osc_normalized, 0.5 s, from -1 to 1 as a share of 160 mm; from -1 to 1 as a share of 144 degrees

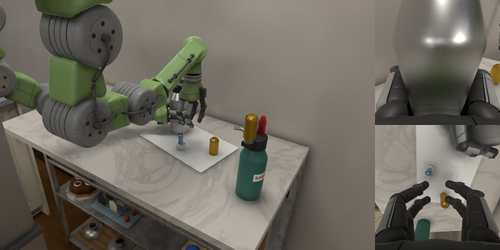R 511 -188 1050, 1 0 -100, 100 -5 1, 32, tips 18 -24 147, 18 24 147, -18 24 147, -18 -23 146. L 635 -101 1011, 68 -73 0, -73 -68 0, 30, tips 19 27 144, 18 -19 143, -18 -20 143, -18 19 143. Base. Camera -293 -674 1556, 74 46 -49, 54 -84 2

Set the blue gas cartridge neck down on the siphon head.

[-0.126, 0.052, -0.143, 0.000, 0.000, 0.000, 0.49, 0.000, 0.000, 0.000, 0.000, 0.000, 0.000, 0.000, 0.000, 0.000, 0.000, 0.000, 0.000, 0.000, 0.000, 0.000, 0.000, 0.000, 0.000, 0.76, 0.000, 0.000, 0.000, 0.000, 0.000, 0.000, 0.000, 0.000, 0.000, 0.000, 0.000, 0.000, 0.000, 0.000, 0.000]
